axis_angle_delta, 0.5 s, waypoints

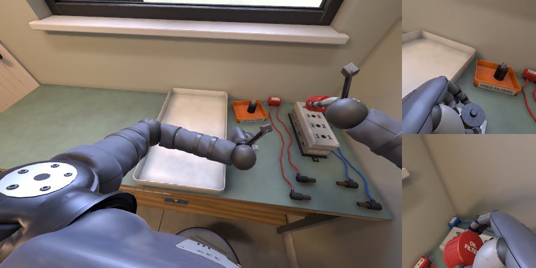R 696 -172 223, 69 38 -61, 48 -88 0, 50, tips 14 13 124, 23 78 125, 6 79 126, -10 43 56, -22 42 51. L 555 27 76, 62 -39 -68, -54 -84 0, 22, tips 14 -20 124, 14 -70 125, 7 -45 63, -10 -43 56, -22 -42 51. Base. Head 26 51. Camera 119 33 578, 56 28 -78, 44 -90 0

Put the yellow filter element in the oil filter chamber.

right position: 0.0 0.0 0.0; gripper: 3.5; thumb: 0.3 3.4 -0.8; index: -0.1 -1.7 -0.3; middle: 0.0 -1.8 -0.5; ring: 0.0 0.0 0.0; little: 0.0 0.0 0.0
left position: 0.0 0.1 -1.3; gripper: 0.7; thumb: 0.2 -1.7 -0.4; index: 0.3 1.8 -0.5; middle: 0.0 0.0 0.0; ring: 0.0 0.1 0.0; little: 0.0 0.0 0.0
base: 0.0 0.0 0.0
